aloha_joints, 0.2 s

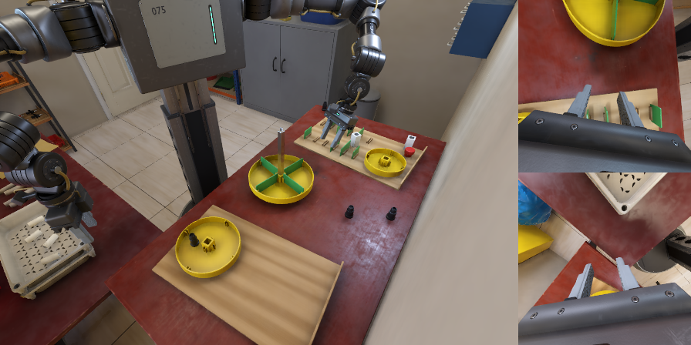R joints 96 65 -121 121 -67 -11 -114, 381 -423 150, 0 0 -100, -97 22 0, 42. L joints 77 71 -110 112 -50 3 38, 363 380 99, -5 -37 -93, -100 0 5, 48. Torso joints 792. Base. Camera 938 -217 679, -65 34 -68, 50 87 -5
[1.344, 1.237, -1.924, 1.959, -0.871, 0.058, 0.658, 0.43, 1.676, 1.143, -2.107, 2.112, -1.162, -0.185, -1.998, 0.38, 0.792, 0.000, 0.000, 0.000]

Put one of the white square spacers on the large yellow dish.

[1.323, 1.314, -1.921, 1.760, -0.857, 0.328, 0.388, 0.43, 1.676, 1.142, -2.107, 2.112, -1.162, -0.185, -1.997, 0.38, 0.792, 0.000, 0.000, 0.000]
